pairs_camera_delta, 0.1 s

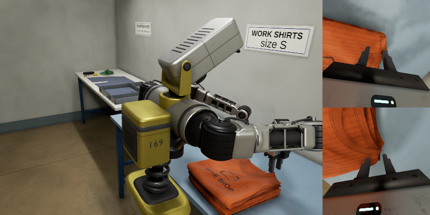R 508 271 1050, 5 93 38, 89 -21 41, 37. L 402 219 1201, 4 93 37, 89 -21 41, 37. Base. Camera 724, 2 -94 -34

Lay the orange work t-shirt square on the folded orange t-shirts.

R: position x=+1 y=+1 z=+1 | L: position x=+3 y=+1 z=+1 rotation rx=+0.1 ry=+0.0 rz=-0.1 | base forward=+0 left=+0 turn_left=+0.0
